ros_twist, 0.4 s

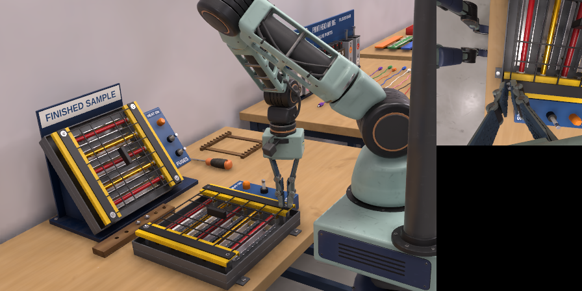R 340 -132 88, 0 0 -100, 92 38 0, 8. Base. Camera -316 909 714, 60 -72 -36, -79 -61 -8

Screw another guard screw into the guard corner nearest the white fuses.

twist: {linear: {x: 0.000, y: 0.001, z: 0.016}, angular: {x: 0.00, y: -0.01, z: 1.30}}
gripper: {position: 0.023}
cmd_vel: {linear: {x: 0.000, y: 0.000}, angular: {z: 0.000}}
